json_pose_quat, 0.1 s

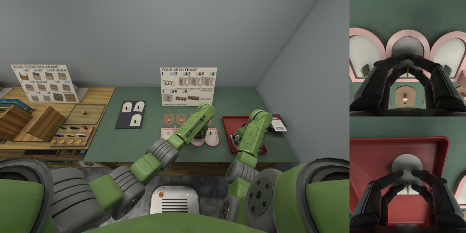R 427 -429 25, -3 -1 -100, 0 100 -1, 16, tips 18 -16 146, 18 16 146, -18 16 146, -18 -16 147. L 467 -154 28, -4 3 -100, 0 100 3, 0, tips 18 7 146, 18 -6 146, -18 -8 146, -18 8 146. Base. Head 0 54. Camera 106 -2 754, 58 0 -81, 0 -100 0
{"right": {"position": [0.427, -0.429, 0.025], "rotation": [0.016, 0.001, -1.000, 0.003], "gripper": 0.016, "thumb": [0.018, -0.016, 0.146], "index": [0.018, 0.016, 0.146], "middle": [-0.018, 0.016, 0.146], "ring": [-0.018, -0.016, 0.147]}, "left": {"position": [0.467, -0.154, 0.028], "rotation": [0.021, 0.001, -1.000, -0.017], "gripper": 0.000, "thumb": [0.018, 0.007, 0.146], "index": [0.018, -0.006, 0.146], "middle": [-0.018, -0.008, 0.146], "ring": [-0.018, 0.008, 0.146]}, "base": [0.000, 0.000, 0.000], "head": [0.001, 0.948]}

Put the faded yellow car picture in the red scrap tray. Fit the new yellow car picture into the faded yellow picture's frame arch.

{"right": {"position": [0.427, -0.429, 0.040], "thumb": [0.018, -0.016, 0.147], "index": [0.018, 0.015, 0.146]}, "left": {"position": [0.467, -0.153, 0.027], "rotation": [0.022, 0.001, -1.000, -0.018], "gripper": 0.010, "thumb": [0.018, 0.014, 0.146], "index": [0.018, -0.015, 0.146], "middle": [-0.018, -0.014, 0.146], "ring": [-0.018, 0.015, 0.146]}}
